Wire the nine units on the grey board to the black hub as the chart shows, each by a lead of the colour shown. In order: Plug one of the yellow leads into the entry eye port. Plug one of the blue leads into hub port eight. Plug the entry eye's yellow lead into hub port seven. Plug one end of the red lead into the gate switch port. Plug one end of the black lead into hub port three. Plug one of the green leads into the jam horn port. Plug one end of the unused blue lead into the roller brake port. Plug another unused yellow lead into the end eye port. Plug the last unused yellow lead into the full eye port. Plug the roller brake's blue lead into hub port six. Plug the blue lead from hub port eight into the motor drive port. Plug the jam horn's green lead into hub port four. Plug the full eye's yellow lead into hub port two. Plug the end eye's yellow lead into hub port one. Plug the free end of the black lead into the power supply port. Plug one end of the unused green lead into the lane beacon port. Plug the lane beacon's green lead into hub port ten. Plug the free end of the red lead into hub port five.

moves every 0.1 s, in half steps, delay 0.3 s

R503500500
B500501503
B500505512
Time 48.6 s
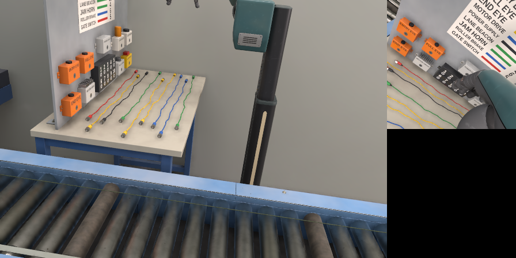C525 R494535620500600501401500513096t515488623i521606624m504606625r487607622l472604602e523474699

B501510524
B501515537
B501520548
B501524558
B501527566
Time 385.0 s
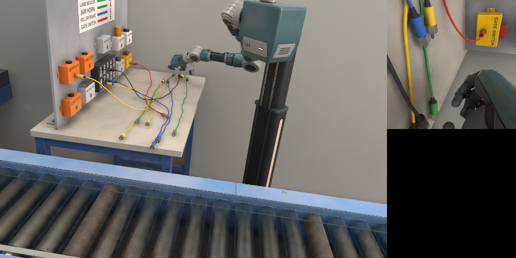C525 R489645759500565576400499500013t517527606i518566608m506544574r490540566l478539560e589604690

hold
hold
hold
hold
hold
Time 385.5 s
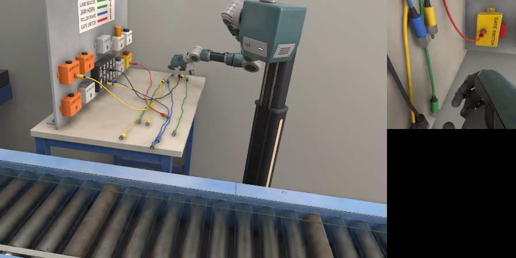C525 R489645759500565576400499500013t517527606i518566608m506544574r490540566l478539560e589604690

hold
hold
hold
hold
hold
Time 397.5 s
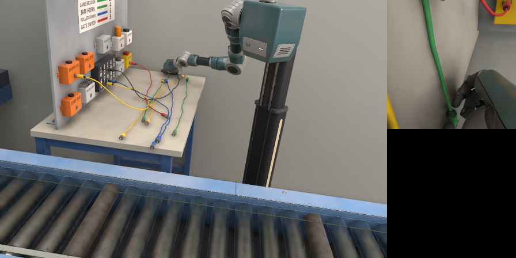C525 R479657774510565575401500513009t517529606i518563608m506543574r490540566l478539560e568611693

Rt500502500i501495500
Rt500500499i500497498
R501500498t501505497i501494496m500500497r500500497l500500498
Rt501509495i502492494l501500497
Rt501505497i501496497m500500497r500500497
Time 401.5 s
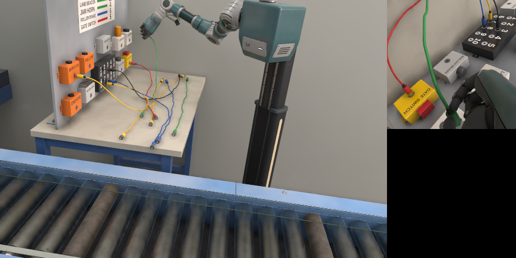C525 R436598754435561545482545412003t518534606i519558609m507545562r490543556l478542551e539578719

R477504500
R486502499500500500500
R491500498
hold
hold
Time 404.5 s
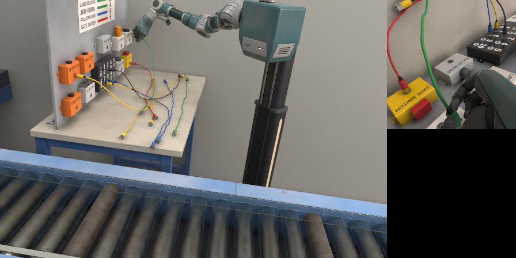C525 R426604757438568540493547412003t518534606i519558609m507545562r490543556l478542551e525570718

R499512504500508487500
R503502500
hold
hold
hold
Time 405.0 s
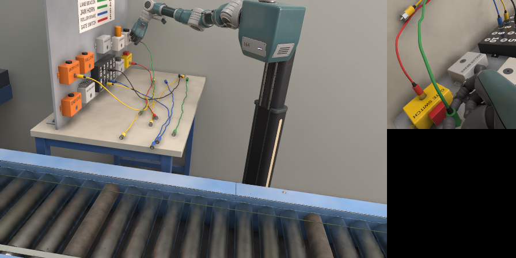C525 R425609759453576544492546412003t519534606i518557608m507545562r490543556l478542551e516563716

hold
hold
hold
hold
hold
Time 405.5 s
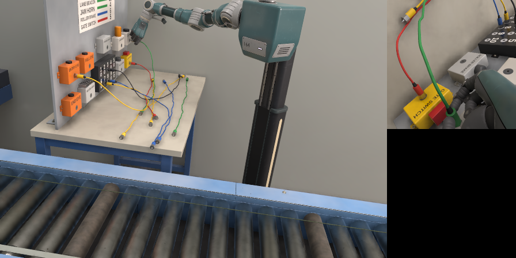C525 R425609759452576544492546412003t519534606i518557608m507545562r490543556l478542551e516563716

hold
hold
hold
hold
hold
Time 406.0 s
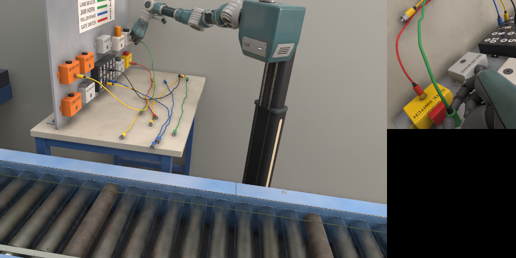C525 R425609759452576544492546412003t519534606i518557608m507545562r490543556l478542551e516563716

hold
hold
hold
Rt500513493
R502500494500498497500
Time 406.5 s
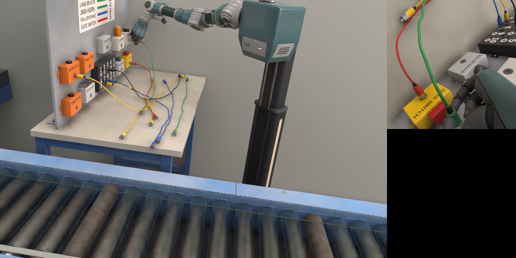C525 R425609759452576544492546412003t519534606i518557608m507545562r490543556l478542551e516563716

R499500494498492493500
R495496496498490493500
R495494496
R495496496t500515492i504483488
R494496495t500518490i504481485
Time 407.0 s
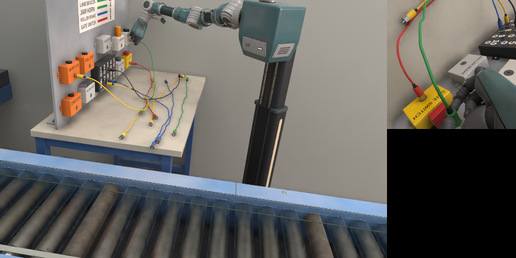C525 R424609759453578541498546411003t519534606i518557608m507545562r490543556l478542551e511560715

R494496495t501521488i505478483
R495496494t502524485i506476480
Rt502526483i506474478
Rt503528481i507472475
hold
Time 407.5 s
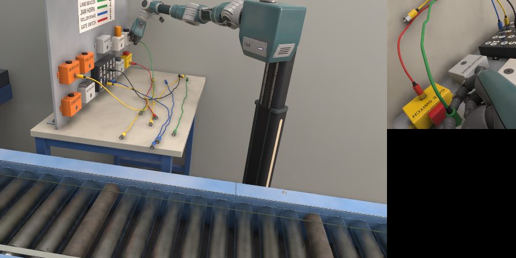C525 R423609760454579541499546411003t519534606i519557608m507545562r490543556l478542551e507557713

hold
R496494489501498508500i507471474
R497494488501494516500
R498492489501492518500
R497492488503492520500
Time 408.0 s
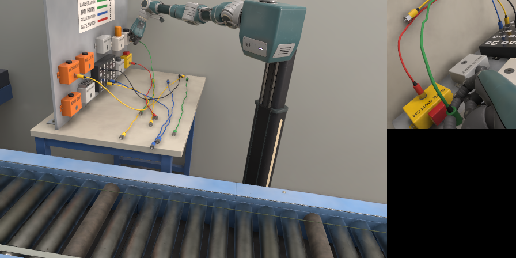C525 R423609760452578541498546411002t519536605i519558608m507545562r490543556l478542551e508558713

R497490488503492520500
R496490489503490520500
hold
hold
R494490491
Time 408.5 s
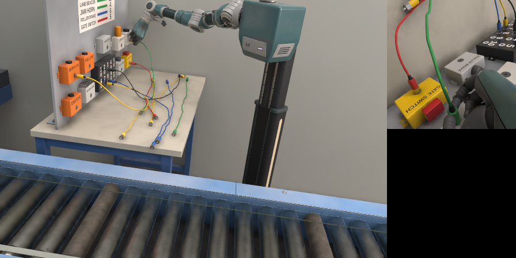C525 R423609760438569538497547412001t520536605i519559608m507545562r490543556l478542551e517566716

hold
hold
Rt501525482i507471473
R498494493t500515491i504481487
R500498493t500502499i500497499
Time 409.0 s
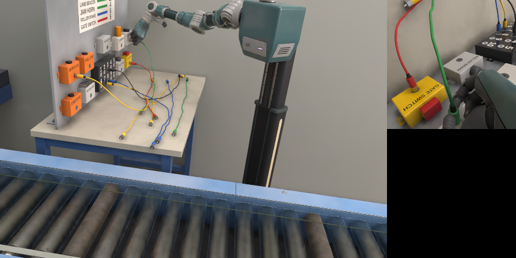C525 R423608759437568538498547412001t520536605i519559608m507545562r490543556l478542551e518567716

R502500494500500503500t500499500i500501500
R504500495t500499500i500502500
Rt500498500i500502500
R504498495t500497500i500502500
R508492493t500496501i500503500
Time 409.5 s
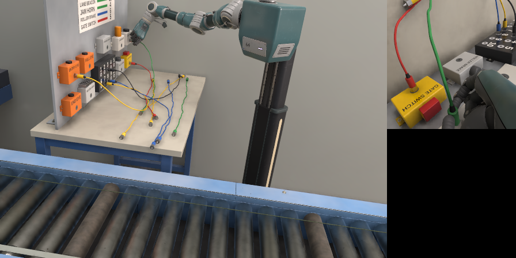C525 R423609759436567538497547412004t521534605i518561609m507545562r490543556l478542551e519568717

R513484487t500497500
R516472482t499499500m500499504r500498503l501499503e517498508
R519462479t498500500m500499506r500499503e523494510
R517462481t497500501m500500506r500498506l501498506e515496507
R511478486m500500506l500499503
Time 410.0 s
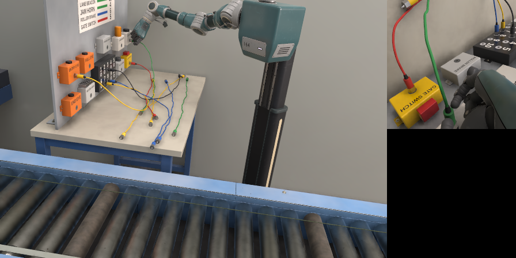C525 R424606757436567538497547412010t521530606i518564608m507545563r490543557l478541551e522568718

Rm500499505
Rm500499504r500500502l500500502
Rm500499503r500500502
Rr500500502
Rr500500502l501500502
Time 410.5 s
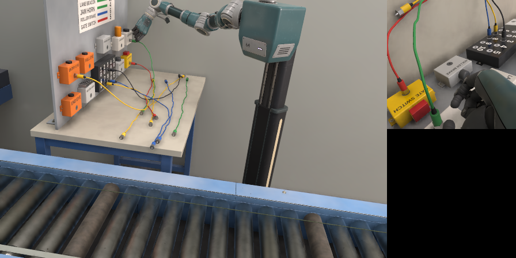C525 R426601755436567538497547412009t518530606i518564608m507544572r490541563l478539556e525569719

R501496498
Rr500499501
hold
hold
hold
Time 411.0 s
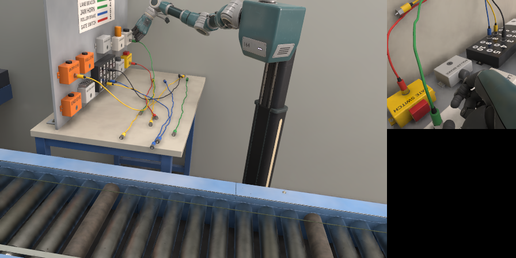C525 R426601755436567538497547412009t518530607i518564608m507543574r490541566l479539559e525568719

hold
hold
hold
hold
hold
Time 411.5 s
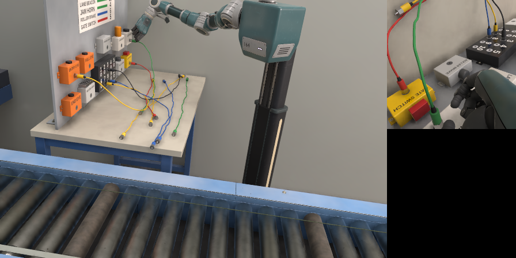C525 R426601755436567538497547412009t518530607i518564608m507543574r490540566l479539559e525568719

hold
R501502498502500501500
R496514502501504508500t500499500i499501499
R489528504502508517500
R488532509501506516500
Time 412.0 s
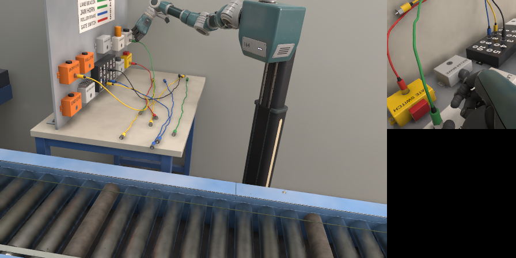C525 R426601755436567538497547412009t518530607i518564608m507543574r490540566l479539559e525568719

R490526510
R492516507
R495510504
hold
hold
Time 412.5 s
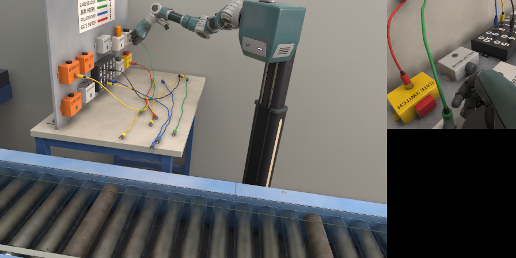C525 R423607758432561541490547412010t518529607i517565608m507543574r490540566l479539559e525572717

hold
hold
hold
hold
hold
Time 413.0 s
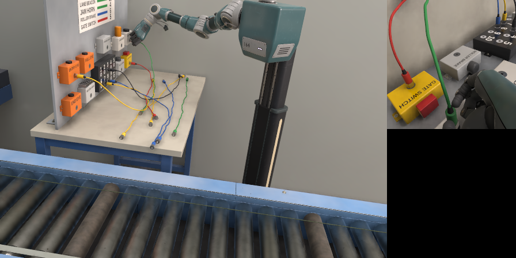C525 R422608759432561541490547412010t518529607i517565608m507543574r490540566l479539559e524572717

hold
hold
hold
hold
hold
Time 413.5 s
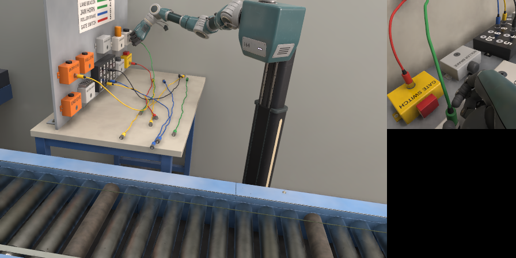C525 R422608759432561541490547412010t518529607i517565608m507543574r490540566l479539559e524572717

Rt500505500i501496500
Ri501495500
hold
Rt500497500i500495500
Ri500498500
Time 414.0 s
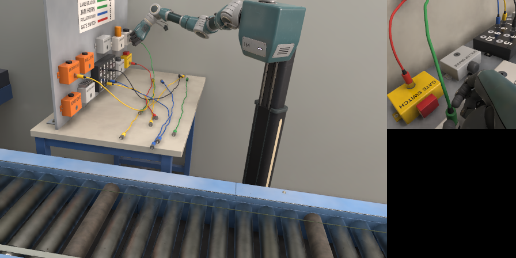C525 R422608759432561541490547412006t518532607i518562608m507543574r490540566l479539559e524572717

Rt501507495i502491495m500500499r500500499
Rt502521488i504482487m500500497r500500497l500500498
Rt504530480i506476479
Ri506475479m500500497r500500497l501500497
R502500497t504531478i506473479m500500497r500500497
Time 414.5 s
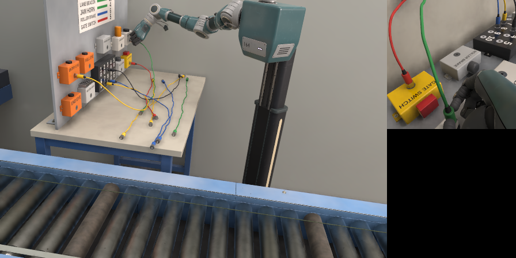C525 R422608759432561541490547412004t518532606i519558607m507543573r490540565l479539559e524572717

Rt504531476m500500497r500500497l501501498
Ri507473478m500500497r500500497l500500498
Rm500500497r500500497l500500498
hold
Rm500500497r500501498l500501498
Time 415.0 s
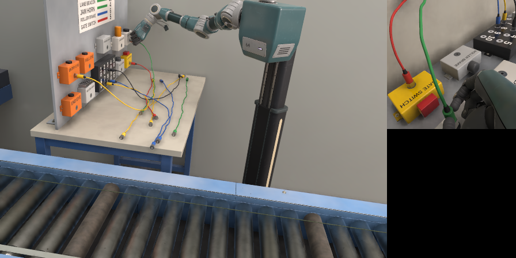C525 R423608759432561541489547412002t518534607i518558608m507543568r490540560l479540555e524572717

hold
hold
Rm500501498r499501499l500501499
hold
R499498494
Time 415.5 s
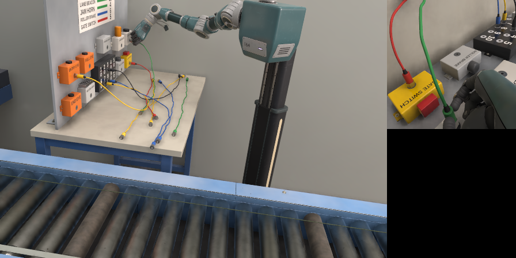C525 R423608759432561541489547412002t518534607i518559608m507543564r491540558l479541552e524572717

R499494494m500501499r500501499l500501499
hold
R498496493
R496496495
R494494498
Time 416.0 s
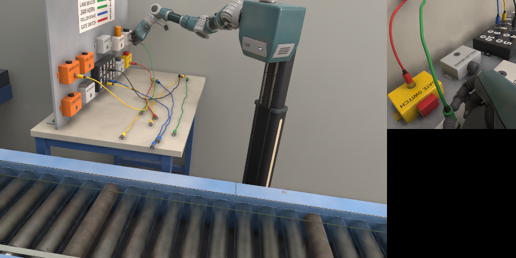C525 R423608759432561541489547412003t518534608i518559608m507545562r490542556l478542551e524572717

hold
R494496495
hold
hold
hold
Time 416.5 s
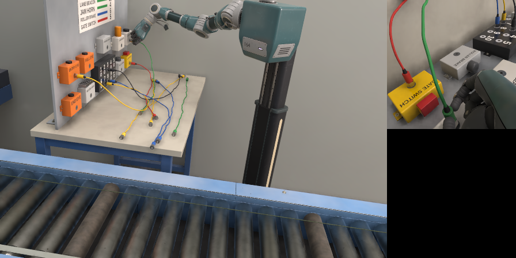C525 R423607759432561541490547412003t518534608i518559607m507545562r490542556l478542551e524572717

hold
R494494495
R492492494
hold
R490492493
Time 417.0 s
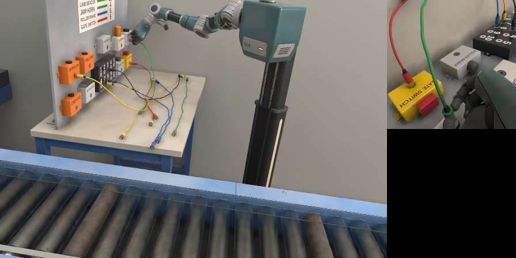C525 R423607759432561541490547412003t518534608i518559607m507545562r490542556l478542551e524572717

R491492496
R490492497t503529474r500501500
R491496496
hold
hold
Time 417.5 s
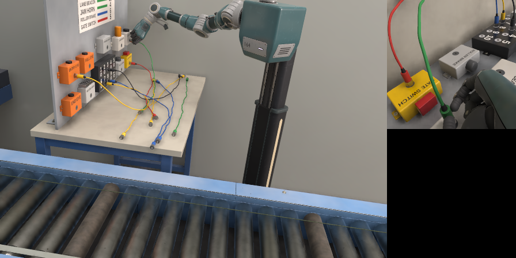C525 R422607759432561540490547412002t519535607i518559607m507545562r490542556l478542551e523571717

hold
hold
hold
R496498495t502525480i506475482
R501498496t500512493i502488494
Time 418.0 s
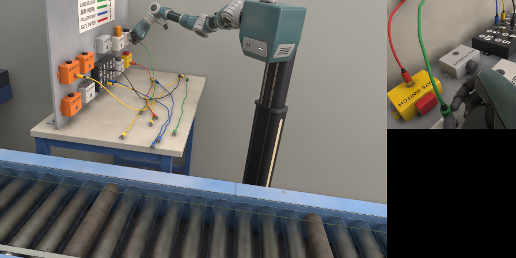C525 R422607759432561540490547412002t519535607i518559607m507545562r490543556l478542551e523571717

Rt500499500i500499500
Ri500501500
R501498496t500498500i500503500
R505496494t500497500
R511488488t500495500i499505500m500500501
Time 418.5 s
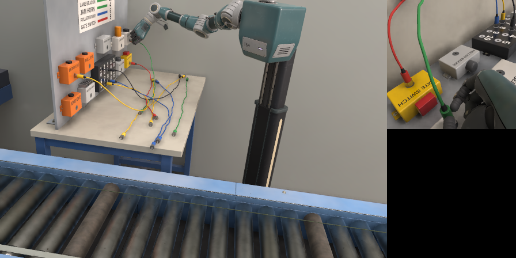C525 R422607759432561540490547412002t519534607i518558608m507545562r490543556l478542551e523572717

R515478484m500499505r500498503l500500503
R517466478t499498500m500499506r500498506l501498505
R517460475m500500506r500499504l501497506
R512470481m500500506r500500502l500499503
Rm500500505r500500502l500500502
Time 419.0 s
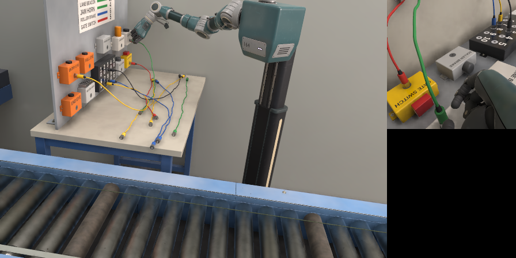C525 R424603756432561541490547412010t518530607i518564608m507544566r490541559l478542554e527573718

Rm499499504l500500502
Rr500500502
Rr500500502
Rm500500501r500500502
Rr500500502l500499501
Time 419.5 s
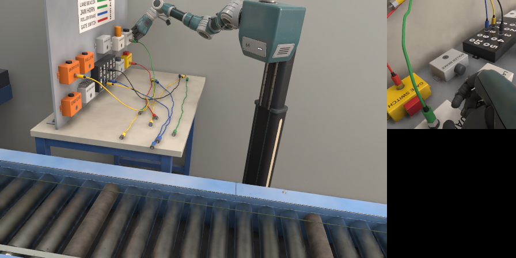C525 R426599754432561540490547412009t518530607i518564608m506543573r490541563l478540558e529573719

hold
Rr500500501
Rl501500500
hold
hold
